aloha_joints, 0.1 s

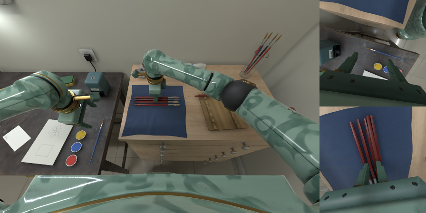R joints 71 3 -74 72 99 -115 13, 498 20 858, -1 1 -100, 100 0 -1, 21. L joints 50 69 -55 138 96 -109 8, 365 279 913, 18 0 -98, -98 0 -18, 79. Torso joints 318. Base. Head 0 58. Camera 143 0 1339, 53 0 -85, 0 -100 0
[0.865, 1.198, -0.965, 2.402, 1.682, -1.895, 0.133, 0.72, 1.237, 0.051, -1.298, 1.254, 1.725, -2.005, 0.219, 0.19, 0.318, 0.000, 0.000, 0.000, 0.001, 1.013]

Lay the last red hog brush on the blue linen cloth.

[0.865, 1.198, -0.965, 2.402, 1.682, -1.895, 0.133, 0.72, 1.256, 0.055, -1.296, 1.268, 1.755, -2.027, 0.239, 0.19, 0.318, 0.000, 0.000, 0.000, 0.001, 1.013]
